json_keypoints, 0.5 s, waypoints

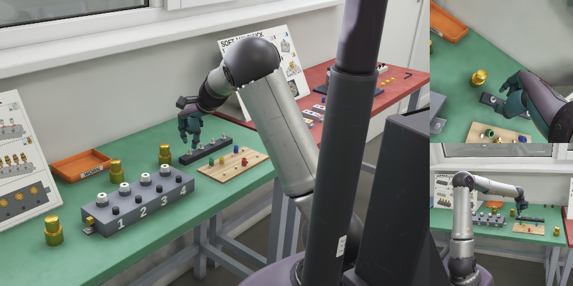R 644 -6 63, 0 0 -100, 99 14 0, 15, tips 15 26 124, 15 69 126, 7 43 74, -10 40 66, -21 39 59. Base. Camera -397 541 644, 77 -47 -44, -51 -86 2
{"arm": {"points": [643.9, -5.6, 183.3, 626.0, -8.4, 63.3, 661.0, -3.5, 63.2], "thumb": [15.0, 25.6, 124.0], "index": [14.6, 68.5, 125.6], "middle": [6.7, 43.4, 73.9], "ring": [-10.0, 40.3, 66.2], "little": [-21.4, 39.2, 59.1]}, "base": [0.0, 0.0, 0.000]}

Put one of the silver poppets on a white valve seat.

{"arm": {"points": [644.4, -5.3, 149.9, 626.5, -8.2, 30.0, 661.5, -3.2, 29.8], "thumb": [15.2, 26.1, 124.0], "index": [14.4, 68.3, 125.6], "middle": [6.6, 43.6, 73.2], "ring": [-10.0, 40.1, 65.5], "little": [-21.2, 39.2, 59.1]}, "base": [0.0, -0.1, 0.000]}
